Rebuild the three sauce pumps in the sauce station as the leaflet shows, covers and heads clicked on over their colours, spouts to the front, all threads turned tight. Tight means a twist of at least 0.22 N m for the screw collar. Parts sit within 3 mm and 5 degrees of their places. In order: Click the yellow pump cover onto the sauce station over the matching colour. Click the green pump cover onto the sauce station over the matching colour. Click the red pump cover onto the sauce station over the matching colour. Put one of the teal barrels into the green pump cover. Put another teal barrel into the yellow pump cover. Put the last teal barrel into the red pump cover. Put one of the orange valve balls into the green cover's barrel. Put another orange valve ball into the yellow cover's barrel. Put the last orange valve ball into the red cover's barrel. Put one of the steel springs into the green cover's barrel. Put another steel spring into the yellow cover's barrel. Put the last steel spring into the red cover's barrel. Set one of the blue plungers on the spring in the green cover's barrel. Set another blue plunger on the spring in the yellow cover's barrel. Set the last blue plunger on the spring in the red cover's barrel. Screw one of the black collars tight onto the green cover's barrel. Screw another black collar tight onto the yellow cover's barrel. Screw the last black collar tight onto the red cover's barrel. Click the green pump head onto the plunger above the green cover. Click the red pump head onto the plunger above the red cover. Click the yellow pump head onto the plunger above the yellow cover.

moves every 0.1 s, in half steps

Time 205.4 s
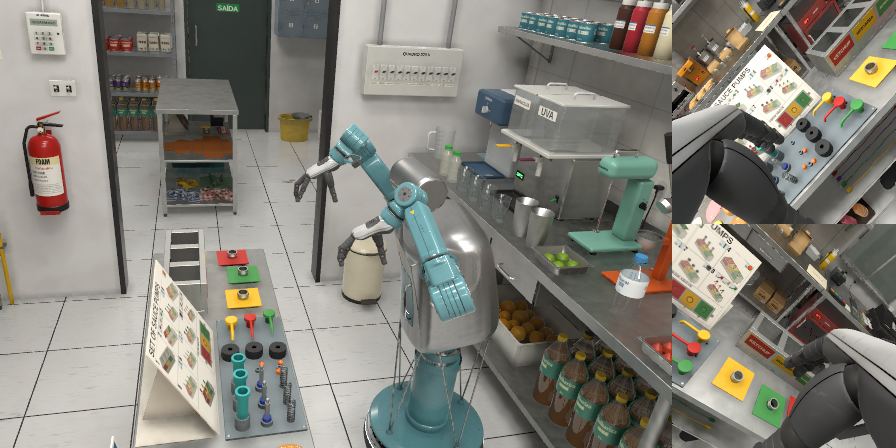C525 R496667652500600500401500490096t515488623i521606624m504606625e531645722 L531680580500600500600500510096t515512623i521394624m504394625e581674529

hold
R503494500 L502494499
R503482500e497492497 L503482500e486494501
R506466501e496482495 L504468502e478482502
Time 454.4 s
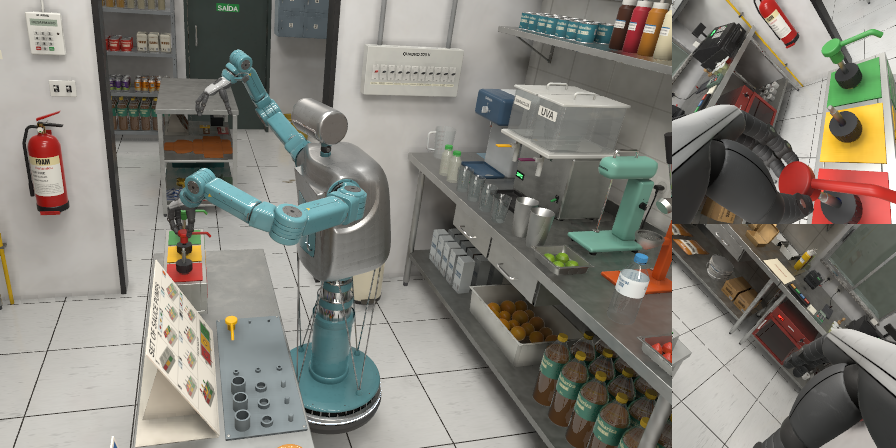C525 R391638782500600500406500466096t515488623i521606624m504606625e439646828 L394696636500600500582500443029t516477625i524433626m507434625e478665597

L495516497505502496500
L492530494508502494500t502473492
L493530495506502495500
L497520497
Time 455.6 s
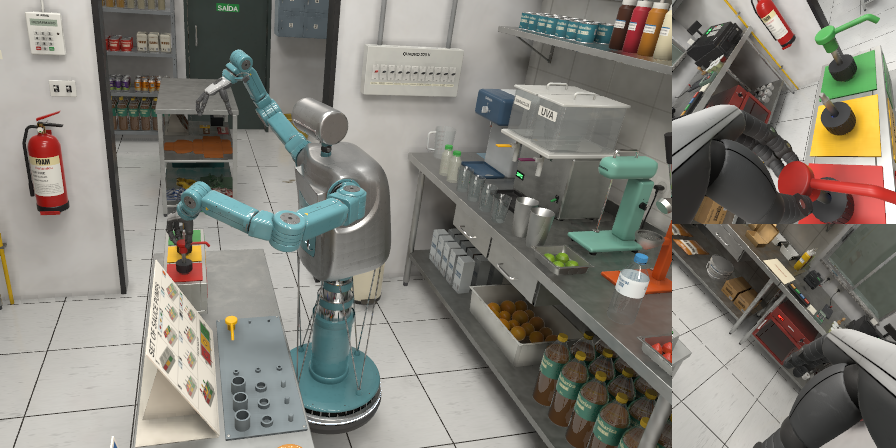C525 R392638782500600500406500466096t515488623i521606624m504606625e439646828 L393705635502600504581500442029t516477625i524433626m507434625e477671598

hold
hold
L500510497t502479494i498511497m499508497
L502500499t501493499i499504499m500503499
L500498500t500501500i500499500m500499500
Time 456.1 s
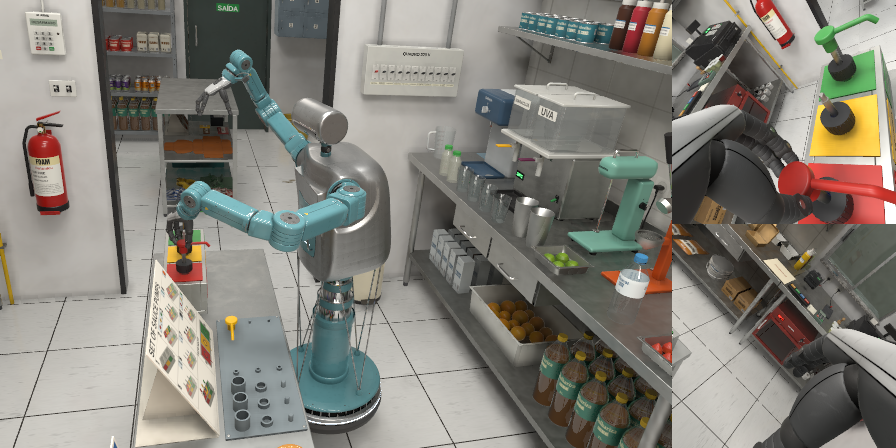C525 R391639782500600500406500466096t515488623i521606624m504606625e439646828 L393705635503600504581500442029t516478625i524432626m506434625e477671598

L502494499t500501500i500499500
L505476496t500502500i500498500m500498500e502482499
L511458491t500502500i500498500m500498500e509474495
L527462480498500501500t500505500i500494500m500493500
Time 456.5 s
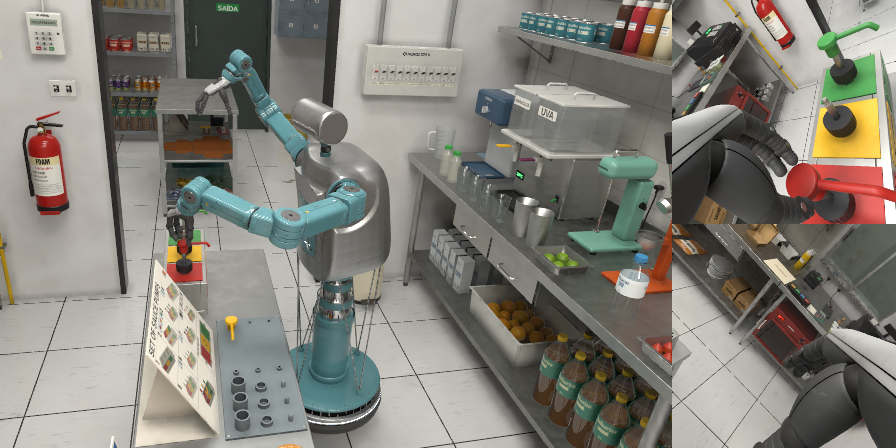C525 R391638782500600500406500466096t515488623i521606624m504606625e439646828 L395700634503600504581499442034t516480625i524430626m507432625e478668597

L547478466t500509500i500489500m500488500
L566502451t500510500i499488500m500487500
L577520442500500500500t500506499m500490500
L581536441498500501500
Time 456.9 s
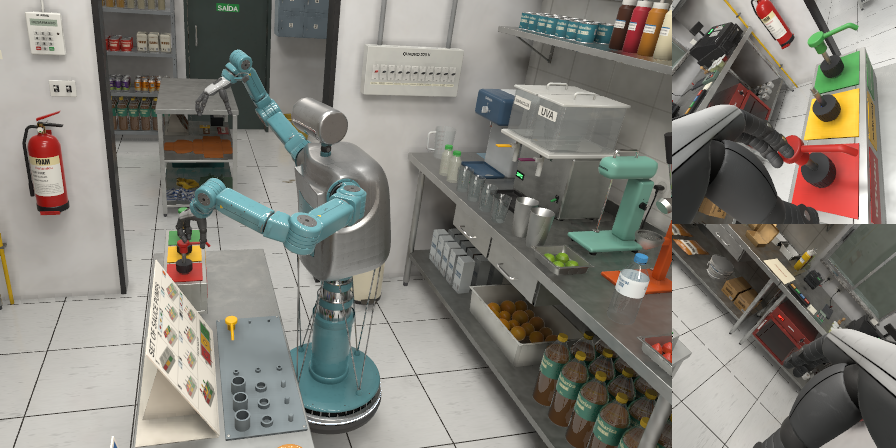C525 R391638782500600500406500466096t515488623i521606624m504606625e439646828 L405699627502600503581500442054t515488625i524419626m507420625e491669589

L581544441t500501500
L579552442
L573560444500502500500e590514480
L567570450
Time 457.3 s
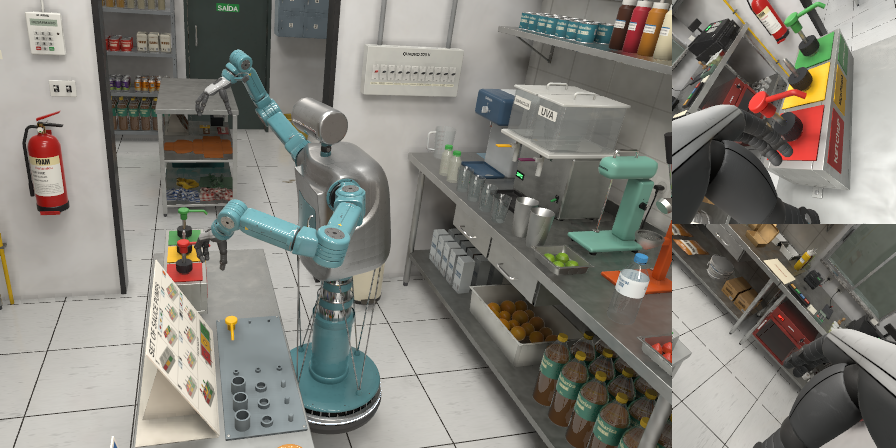C525 R391639782500600500406500466096t515488623i521606624m504606625e439646828 L424710612501600502581500441058t515490624i524417626m507417625e511673583

L561578455497500500500
L552588462497500500500
L541592468
L529592479
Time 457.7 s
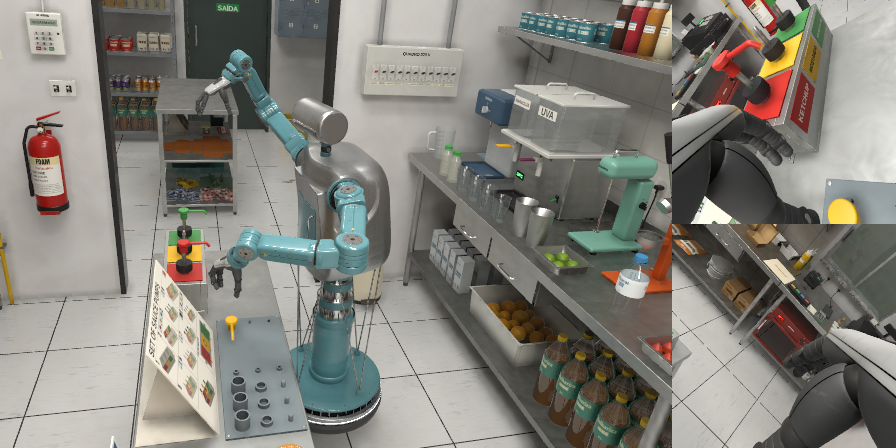C525 R391638782500600500406500466096t515488623i521606624m504606625e439646828 L435728604501600501581500441058t515490625i524417626m507417625e524677582

L518586488498500501500
L508566494
L503546497
L500524500
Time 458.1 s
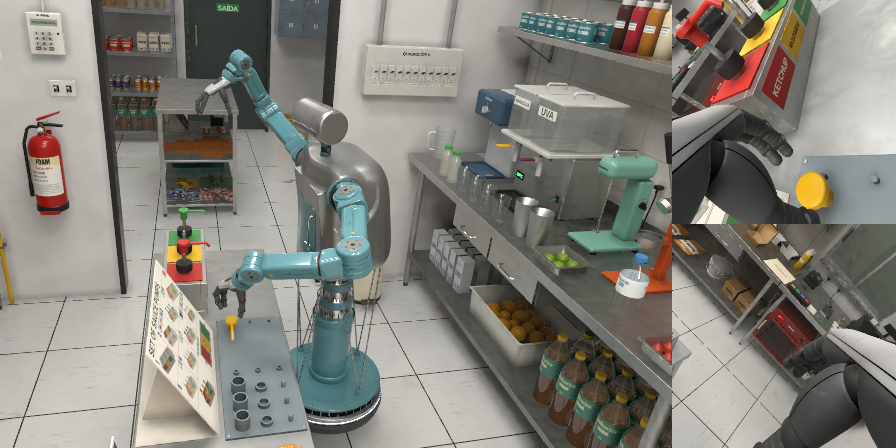C525 R391638782500600500406500466096t515488623i521606624m504606625e439646828 L438742602500600500581500441058t515490625i524417626m507417625e525680583

hold
L500500500
hold
L500502500t500497500i500502500m500503500
L498514501t500495500i500504500m500505500
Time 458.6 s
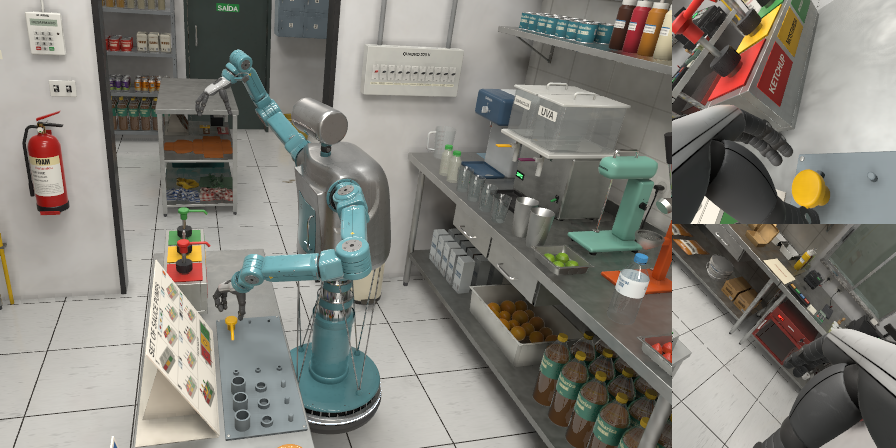C525 R391638782500600500406500466096t515488623i521606624m504606625e439646828 L438744602500600500581500441056t515489625i524418626m507418625e525681583

L497526503
L498528501t500496500i500505500m500505500
L500526500t500496500i500505500m500505500
L500518500t500496500i500506500m500505500
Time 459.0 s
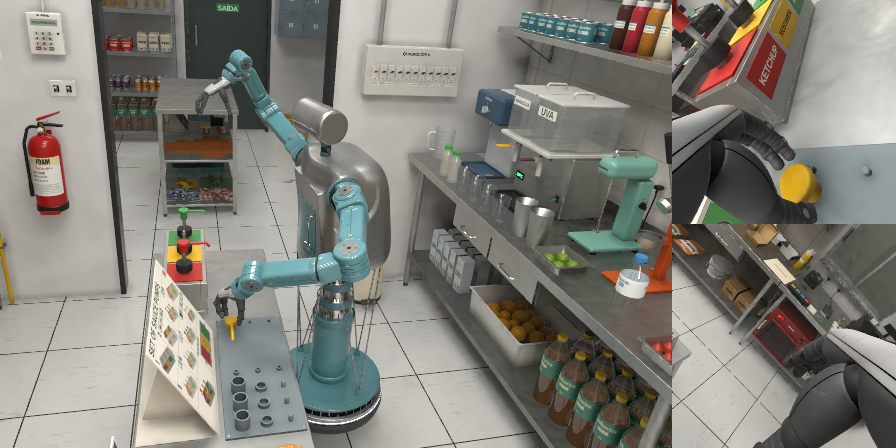C525 R391638782500600500406500466096t515488623i521606624m504606625e439646828 L437750602500600500581500441047t516485625i524423626m507423625e524683583

L498510501t500496500i500506500m500505500
Lt499496500i500506500m500505500
L500502500t499496500i500507500m500505500
Lt500495500i500507500m500505500
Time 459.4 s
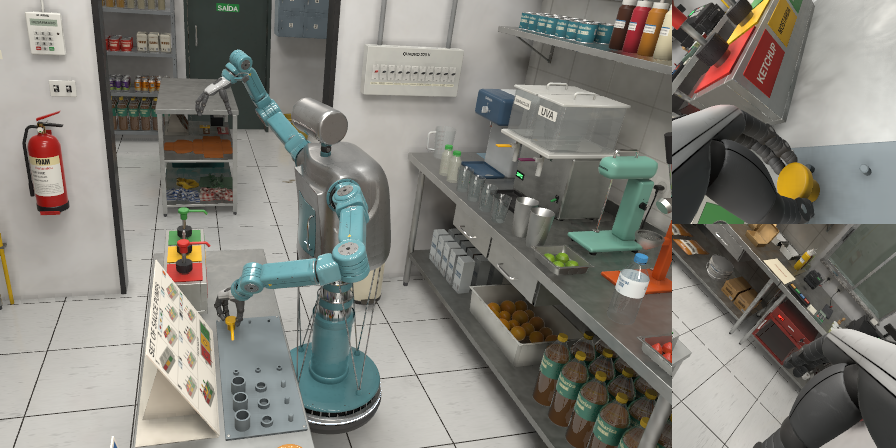C525 R391638782500600500406500466096t515488623i521606624m504606625e439646828 L437751602500600500581500441034t515480625i524431626m507430625e523683583

Lt500495500i500507500m500505500
Lt500500499i500501499m500505500
Lt500497499i500504499m499500500
Lt501487498i499507498m499503499
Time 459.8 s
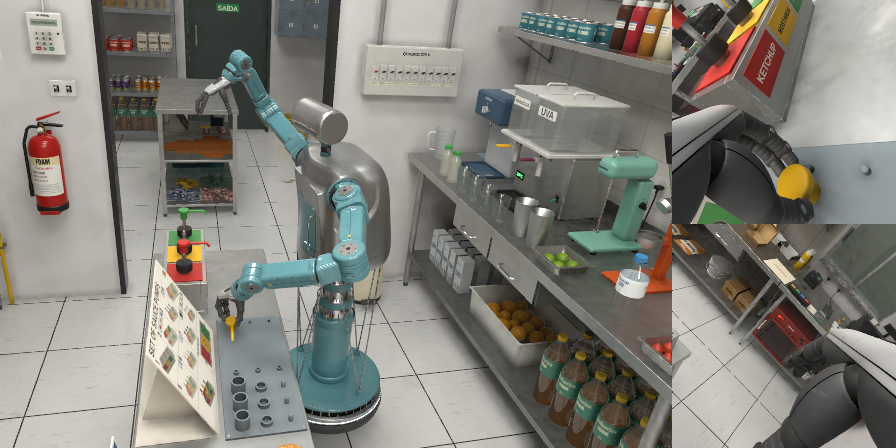C525 R391638782500600500406500466096t515488623i521606624m504606625e439646828 L437751602500600500581500441032t515480624i524433626m506433625e523683583

Lt502476495i499512497m499507497
Lt503471492i498515496m500511496
L500496500m500512495
L500480500t503473492i497517495m500513495
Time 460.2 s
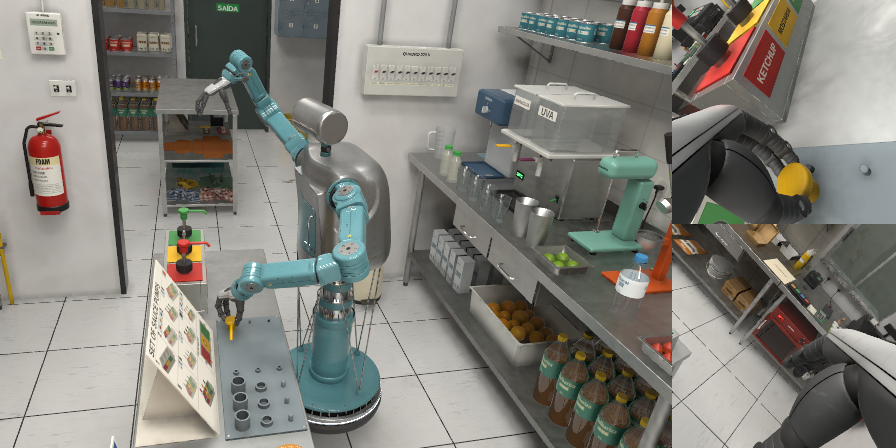C525 R391639782500600500406500466096t515488623i521606624m504606625e439646828 L437750602500600500581500441029t514477624i525433626m506433625e523683583

L500458500500494500500
L497432503500482500500
L497414505500470500500e519468498
L492406509500464500500e519466498
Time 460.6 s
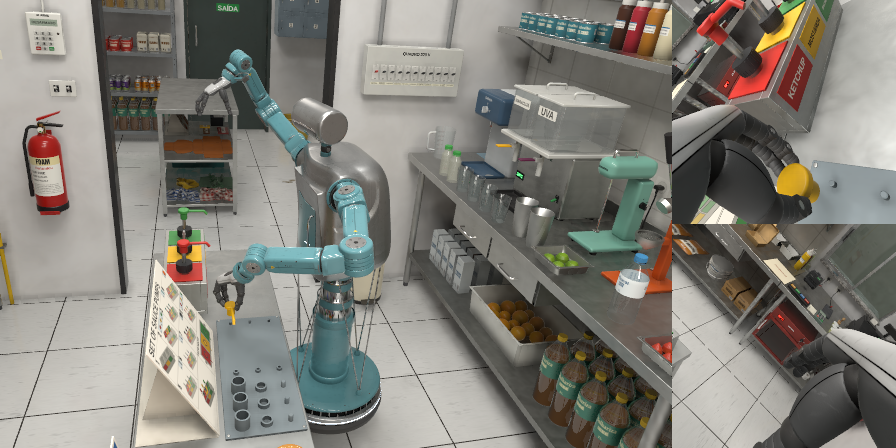C525 R391638782500600500406500466096t515488623i521606624m504606625e439646828 L437735603500600500589500454029t514477625i524434626m507434625e527678582

L489402515500462500500
L484404521500462500500
L478406526502462499500
L471412537502462499500
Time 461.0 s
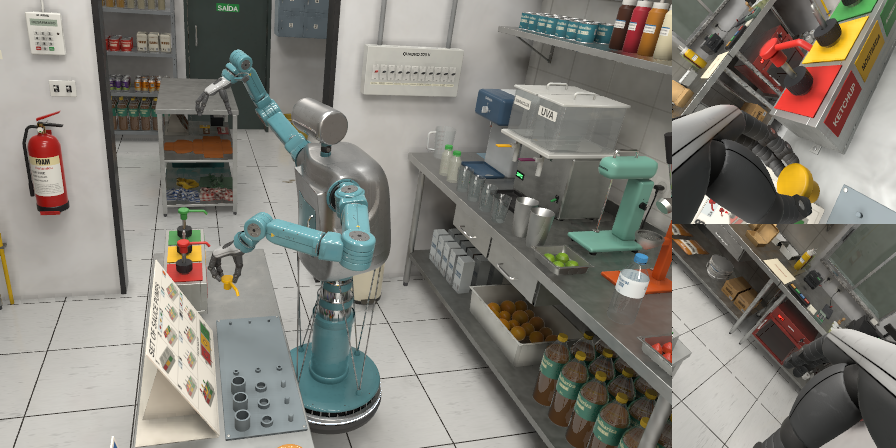C525 R391638782500600500406500466096t515488623i521606624m504606625e439646828 L434717607500600500597500477029t514477625i524434626m507434625e526674582

L464418545500460500500t504472492
L460426552500460500500
L455434555500462500500e412472510
L451444564500462500500
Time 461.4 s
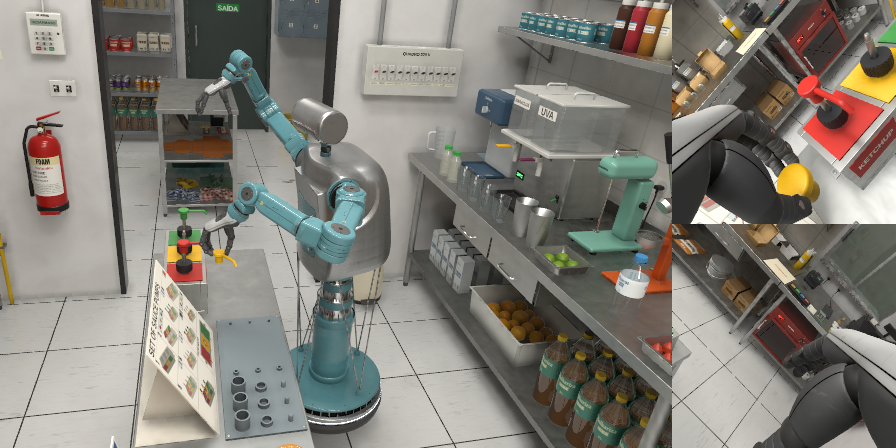C525 R391639782500600500406500466096t515488623i521606624m504606625e439646828 L424699619500600500600500509029t514478625i524434626m507434625e511669583

L445452569500462500500
L442462574500462500500
L440470575500462500500
L440476578500462500500
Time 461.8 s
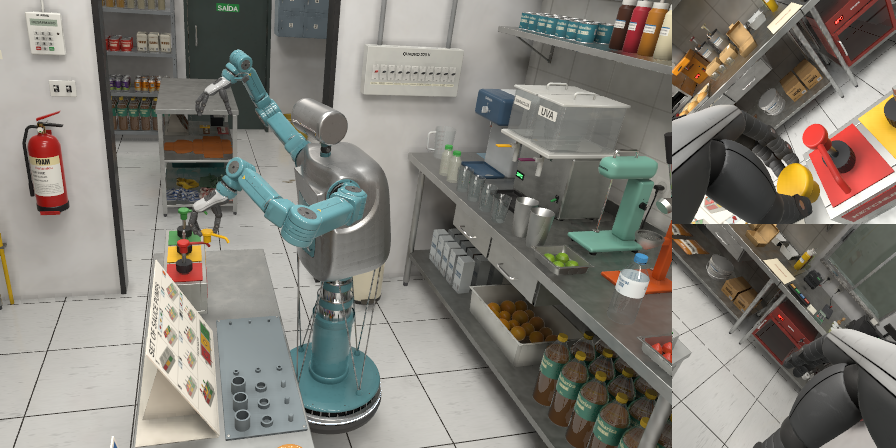C525 R391638782500600500406500466096t515488623i521606624m504606625e439646828 L412692635500600500593500537029t514478625i524434626m507434625e487663592

L438480579500460500500e396464578
L438484579500460500500
L438486579498462501500
L438494579500462500500e422470603
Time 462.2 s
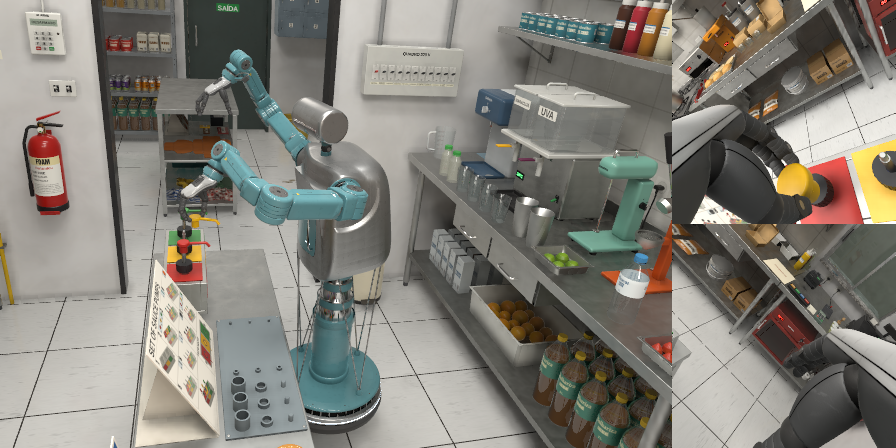C525 R391639782500600500406500466096t515488623i521606624m504606625e439646828 L399688652501600500578499562029t514478625i524434626m507434625e467657610

L439500577500462500500e439456608
L445514569498466501500e452462605
L456524557500470503500e462490589
L474534534501478502500e473514556
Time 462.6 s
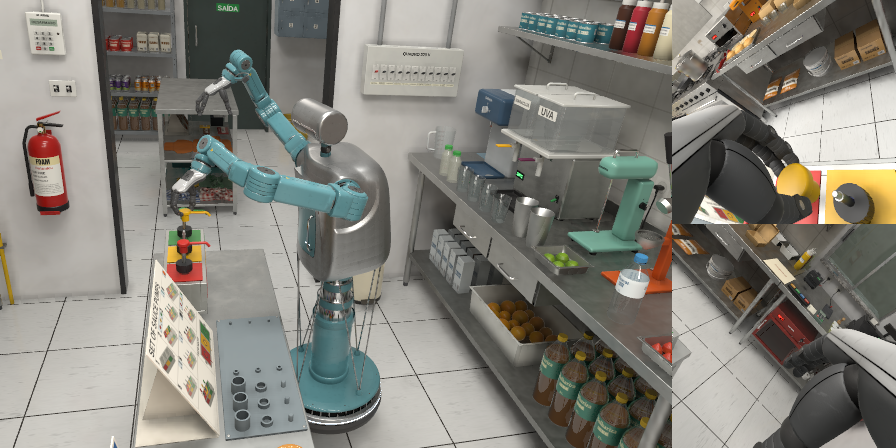C525 R391638782500600500406500466096t515488623i521606624m504606625e439646828 L388692666501600500561499580029t514478625i524434626m507434625e455650632

L487538516500484500500e486516530
L495524504e495512509
L500510503500498503500t505472491m499512495e497504503
Le502500496
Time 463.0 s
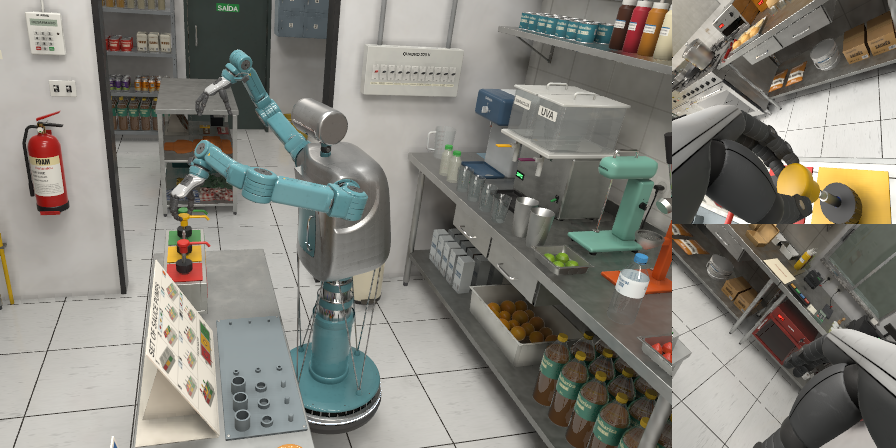C525 R391639782500600500406500466096t515488623i521606624m504606625e439646828 L387696667500600500556500583029t515478625i524434626m506434625e453653636

hold
hold
L500512497500500503500
L499526496
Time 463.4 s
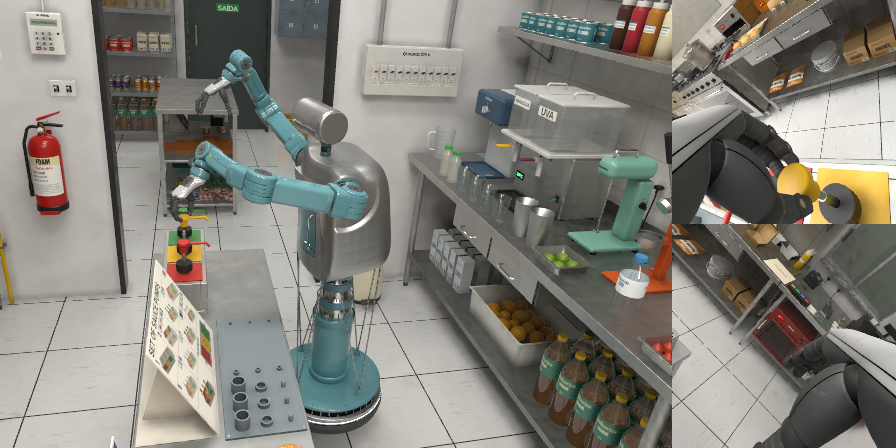C525 R391639782500600500406500466096t515488623i521606624m504606625e439646828 L387698666498600500556501583028t516477625i524434626m506434625e453653635

L499526496500502503500
L502520499
L502516499
L500516500
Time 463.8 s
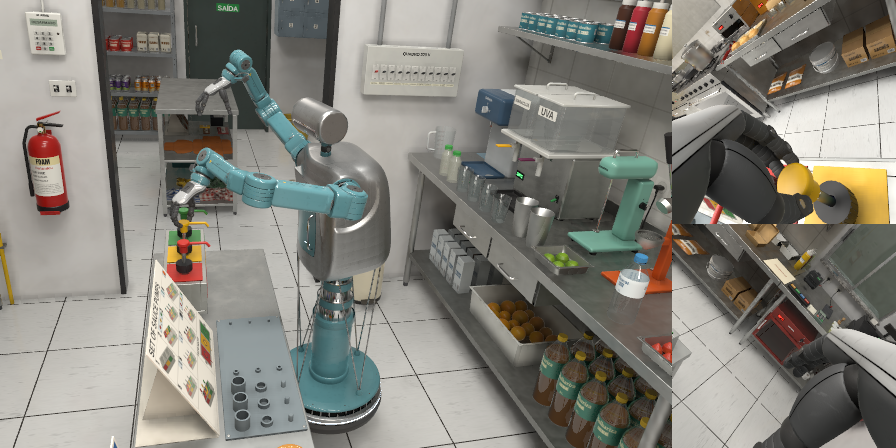C525 R391638782500600500406500466096t515488623i521606624m504606625e439646828 L387702666497600500557502582028t516477624i524434626m506434625e453656634

L500518500
L500524500
L500528500t502472492m500511496
L500528500
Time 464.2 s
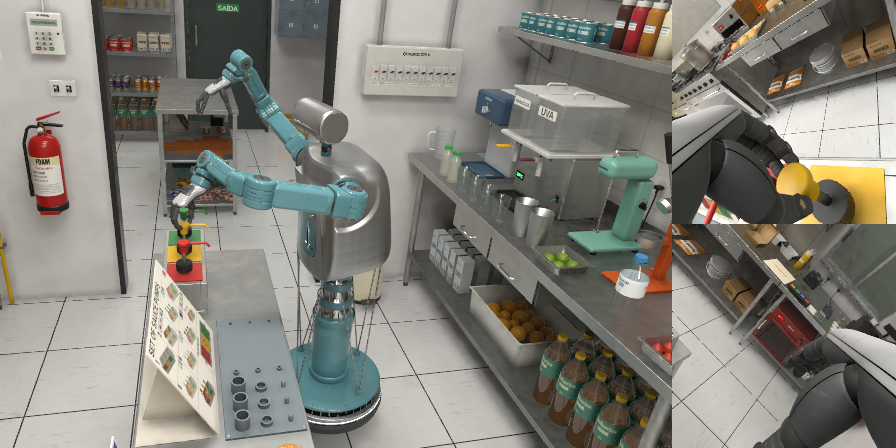C525 R392638782500600500406500466096t515488623i521606624m504606625e439646828 L387704666497600500557502582029t516478624i524434626m506434625e453657633

L500528500
hold
hold
L502508499t501486497i499508498m500506498
L502500499t501500500i500501500m500501500
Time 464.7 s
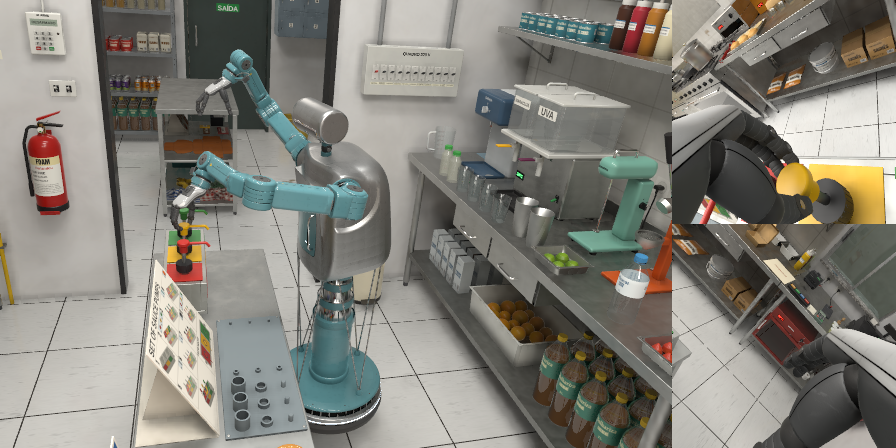C525 R392639782500600500406500466096t515488623i521606624m504606625e439646828 L387705666497600500557502582029t515478624i524434626m506434625e453658633

L499498498t500501500i500499500m500499500
Lt500501500i500498500m500498500
L500498500t500501500i500497500m500497500
L500494500t500502500i500497500m500497500
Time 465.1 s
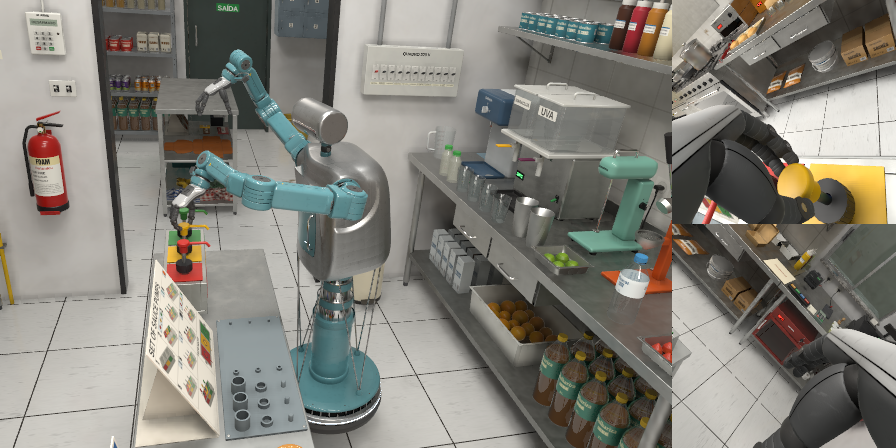C525 R391638782500600500406500466096t515488623i521606624m504606625e439646828 L387704666498600500557501582034t516480625i524431626m506432625e453658633

L504476499500508500500t500507499i499490499m500492500
L512460498500518500500t500511499i499486499m500487500
L527454496500528500500t500514499i500483499m500483500
L540454492502534499500t500510500i500487500m500486500e530468449
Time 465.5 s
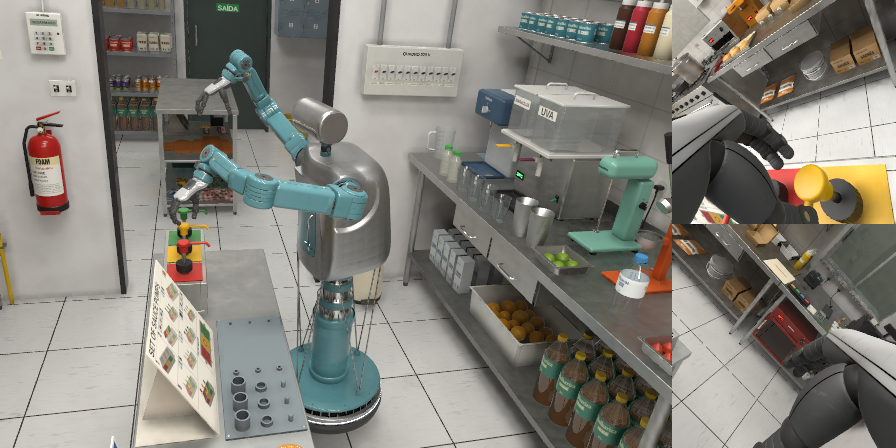C525 R391638782500600500406500466096t515488623i521606624m504606625e439646828 L390697666497600500566502575056t515490624i524418625m506419625e456654629

L548460489500536497500
L552466488499538498500
L555470488499538498500
L556472490500536497500
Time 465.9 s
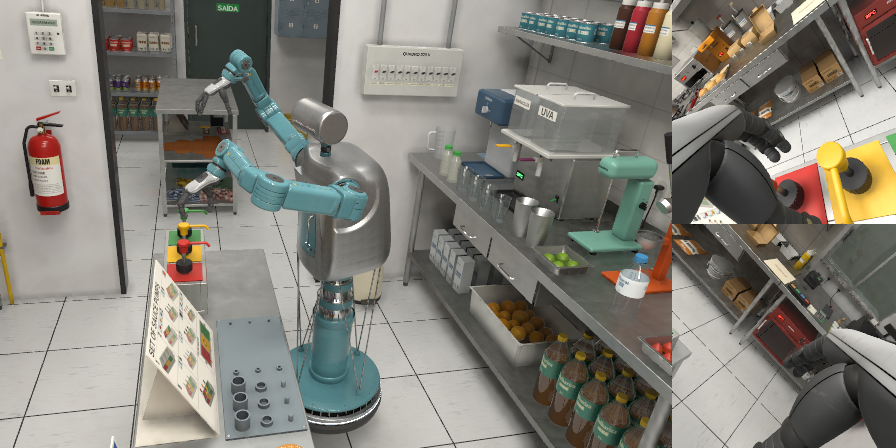C525 R391638782500600500406500466096t515488623i521606624m504606625e439646828 L399690664498600500583502556070t515496624i524411626m506411625e464650616

L556474490500536497500
L558476488502536499500
L558478488502536499500
L558478488500536497500
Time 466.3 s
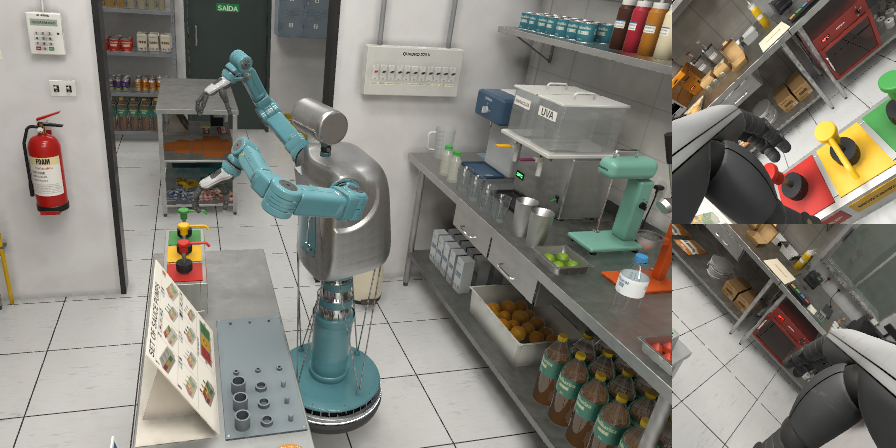C525 R391638782500600500406500466096t515488623i521606624m504606625e439646828 L413684661499600501596501529070t515496624i524411626m506411625e474650605

L559480487499536498500
L558484488499536498500e551504461
L549494490500532497500e547504466
L536502494500524497500e532510476
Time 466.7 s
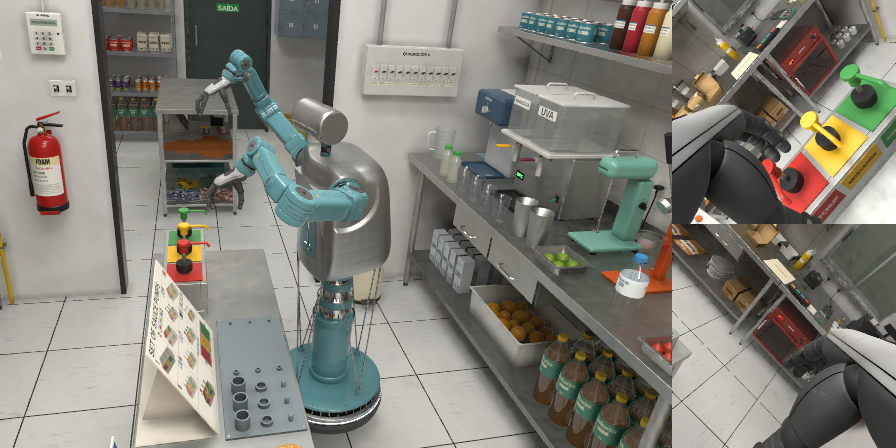C525 R391638782500600500406500466096t515488623i521606624m504606625e439646828 L424681659499600500600501506070t515496624i524411626m506411625e484651596

L520504496500512497500e515510487
L506502498500504500500e508504494
hold
L498500501
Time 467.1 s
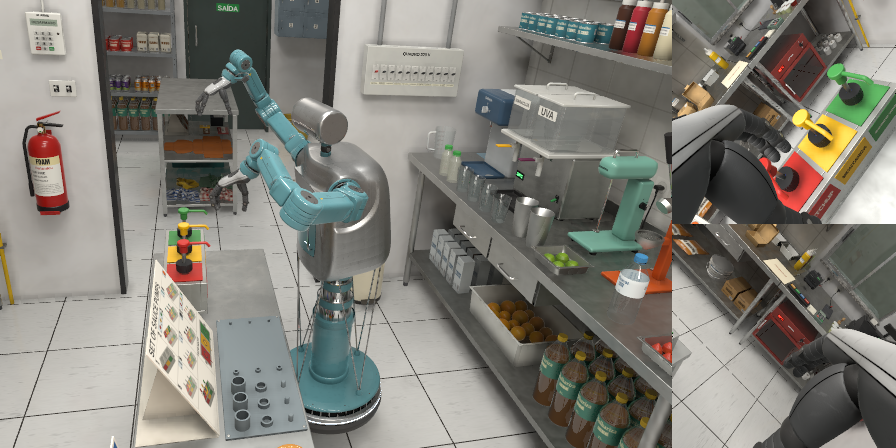C525 R391638782500600500406500466096t515488623i521606624m504606625e439646828 L428682658499600500600501498070t515496624i524411626m506411625e487652594

hold
hold
hold
hold
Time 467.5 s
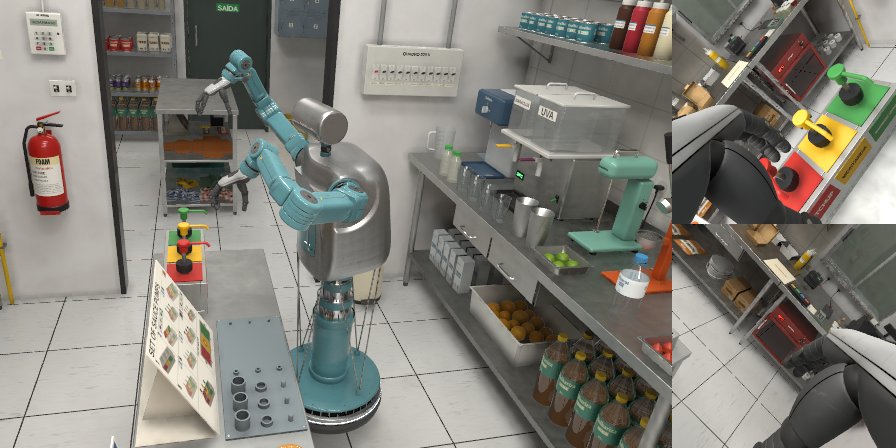C525 R391638782500600500406500466096t515488623i521606624m504606625e439646828 L428682658500600500600500498070t515496624i524411626m506411625e486652595

hold
hold
hold
hold
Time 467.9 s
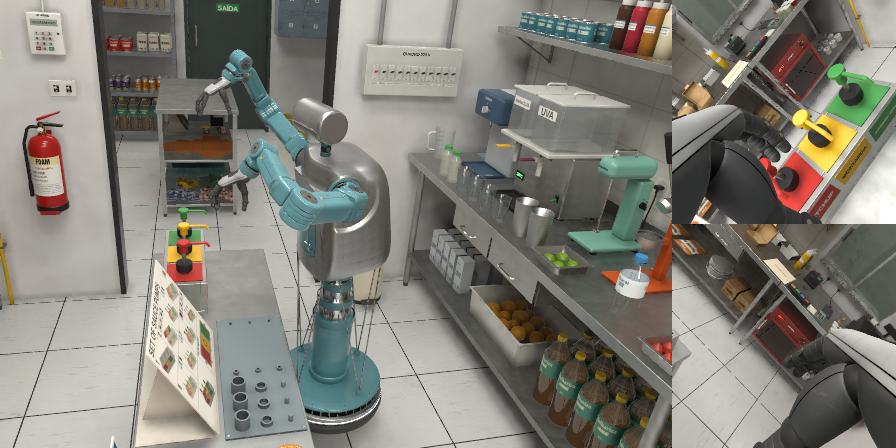C525 R391638782500600500406500466096t515488623i521606624m504606625e439646828 L428682658500600500600500498070t515496624i524411626m506411625e486652595

done
